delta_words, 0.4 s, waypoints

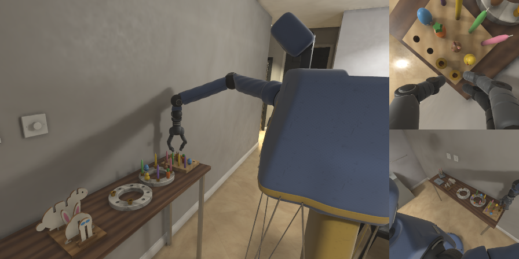R -116 566 1512, 1 100 0, -99 1 -16, 37, tips 0 -30 176, 15 29 178, -15 30 178. Base. Camera 659, 1 26 96, 100 -3 0

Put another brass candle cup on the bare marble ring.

R down 44 tipaway 0 close 5t500502500i500498500m500498500 B500500500
